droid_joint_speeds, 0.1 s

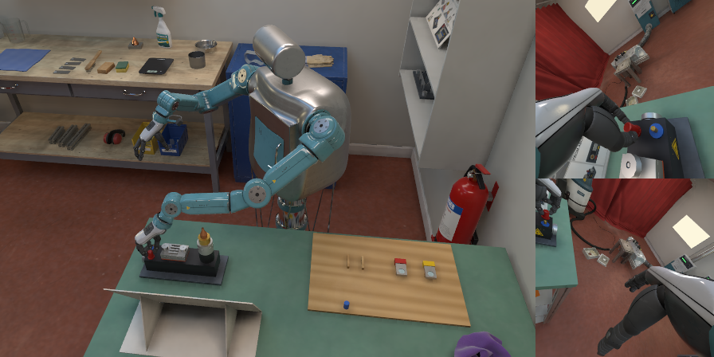R joints 29 47 -15 119 40 -90 31, 471 -315 223, 0 0 -100, 100 0 0, 96, tips 15 -12 123, 21 106 124, 4 106 125. L joints 59 -1 -44 44 17 -56 30, 656 66 97, 2 0 -100, -100 9 -2, 7, tips 17 -31 124, 16 -63 125, 6 -45 63. Torso joints 423. Base. Camera 849 1172 1283, -41 -66 -64, -84 54 -1

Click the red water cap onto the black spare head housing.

[-0.01, 0.00, 0.01, 0.01, 0.00, 0.00, 0.00, 0.00, 0.000, 0.000, 0.000, 0.000, 0.000, 0.000, 0.000, 0.000, 0.000, 0.00, 0.02, 0.00, 0.06, 0.00, -0.05, 0.01, 0.90, 0.004, 0.010, 0.001, 0.003, -0.013, 0.001, 0.000, 0.000, 0.000, 0.000, 0.000, 0.000, 0.00]
